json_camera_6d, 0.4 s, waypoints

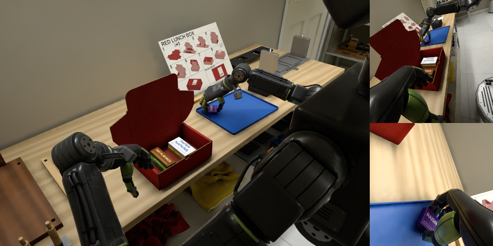R 122 -61 1215, 2 64 77, -100 -2 5, 37, tips 16 20 124, 21 72 126, 4 72 126, -13 68 121, -27 68 110. L -111 143 704, 30 78 56, -28 63 -73, 75, tips 15 -1 124, 21 -92 125, 4 -91 125, -12 -92 122, -27 -93 108. Base. Camera 1482, -3 -81 -58
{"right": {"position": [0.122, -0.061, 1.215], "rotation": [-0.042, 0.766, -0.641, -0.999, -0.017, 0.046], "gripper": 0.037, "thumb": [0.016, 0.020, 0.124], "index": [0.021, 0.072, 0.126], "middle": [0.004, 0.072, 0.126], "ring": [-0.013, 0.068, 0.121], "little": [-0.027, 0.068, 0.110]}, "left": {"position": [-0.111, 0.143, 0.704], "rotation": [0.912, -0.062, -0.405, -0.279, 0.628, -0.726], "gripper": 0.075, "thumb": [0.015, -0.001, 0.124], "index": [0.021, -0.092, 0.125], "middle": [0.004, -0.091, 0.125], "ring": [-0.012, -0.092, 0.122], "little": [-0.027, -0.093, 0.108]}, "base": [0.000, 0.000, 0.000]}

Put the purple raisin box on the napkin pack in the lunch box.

{"right": {"position": [0.121, -0.103, 1.185], "rotation": [-0.043, 0.766, -0.642, -0.999, -0.017, 0.046], "gripper": 0.022, "thumb": [0.016, 0.039, 0.120], "index": [0.020, 0.062, 0.124], "middle": [0.004, 0.066, 0.124], "ring": [-0.012, 0.068, 0.121], "little": [-0.027, 0.067, 0.110]}, "left": {"position": [-0.110, 0.143, 0.704], "rotation": [0.913, -0.062, -0.404, -0.280, 0.627, -0.727], "gripper": 0.075, "thumb": [0.015, -0.002, 0.124], "index": [0.021, -0.092, 0.125], "middle": [0.004, -0.091, 0.125], "ring": [-0.013, -0.092, 0.122], "little": [-0.027, -0.093, 0.109]}, "base": [0.000, 0.000, 0.000]}
